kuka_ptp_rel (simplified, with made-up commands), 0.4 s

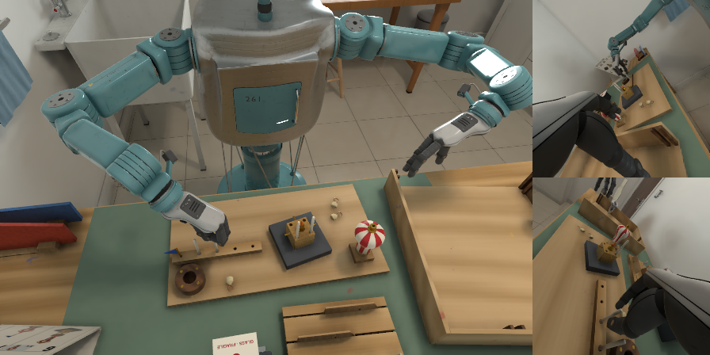R joints 98 51 -77 95 98 -60 -19, 593 -185 82, 2 4 -100, 51 86 5, 8, tips 15 30 124, 16 63 125, 6 43 74. L joints 82 77 -54 99 127 -69 -53, 510 313 133, 8 -25 -97, -33 91 -26, 96, tips 15 12 123, 21 -106 124, 4 -106 125. Torso joints 160. Base. Camera 942 -124 668, -64 10 -76, 16 99 -1

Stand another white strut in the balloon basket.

R: PTP_REL {A1 -0.02, A2 -0.26, A3 -0.01, A4 -0.34, A5 -0.02, A6 0.01, A7 -0.10}
R: GRIP(5.8)
R: SET_thumb({thumb_x 0.0, thumb_y 2.9, thumb_z 0.0})
R: SET_index({index_x 0.4, index_y -3.0, index_z 0.1})
